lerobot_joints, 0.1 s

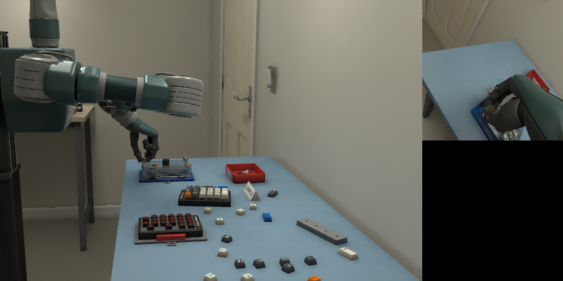R joints 83 3 -102 130 -139 95 -76, 306 152 903, 0 -1 -100, 91 42 0, 8, tips 15 34 124, 24 57 125, 7 58 125, -10 40 63, -21 39 57. Torso joints 674. Base. Camera 294 -1286 1246, 15 97 -20, 99 -16 1
{"j1.pos": 83.2, "j2.pos": 3.2, "j3.pos": -102.0, "j4.pos": 130.4, "j5.pos": -138.9, "j6.pos": 94.6, "j7.pos": -76.2, "grip.pos": 8, "thumb_x.pos": 14.7, "thumb_y.pos": 34.5, "thumb_z.pos": 124.4, "index_x.pos": 24.0, "index_y.pos": 57.0, "index_z.pos": 125.4, "middle_x.pos": 6.7, "middle_y.pos": 58.2, "middle_z.pos": 125.4, "ring_x.pos": -9.6, "ring_y.pos": 40.4, "ring_z.pos": 63.3, "little_x.pos": -20.9, "little_y.pos": 39.1, "little_z.pos": 57.3, "t1.pos": 674.0, "forward.pos": 0.0, "left.pos": 0.0, "turn_left.pos": 0.0}

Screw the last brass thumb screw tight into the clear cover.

{"j1.pos": 78.9, "j2.pos": -5.2, "j3.pos": -99.6, "j4.pos": 123.8, "j5.pos": -133.3, "j6.pos": 113.3, "j7.pos": -54.4, "grip.pos": 0, "thumb_x.pos": 16.6, "thumb_y.pos": 45.9, "thumb_z.pos": 120.9, "index_x.pos": 23.0, "index_y.pos": 52.6, "index_z.pos": 123.8, "middle_x.pos": 6.0, "middle_y.pos": 53.4, "middle_z.pos": 123.5, "ring_x.pos": -9.7, "ring_y.pos": 40.4, "ring_z.pos": 61.3, "little_x.pos": -20.0, "little_y.pos": 39.1, "little_z.pos": 54.6, "t1.pos": 674.5, "forward.pos": 0.0, "left.pos": 0.0, "turn_left.pos": 0.0}
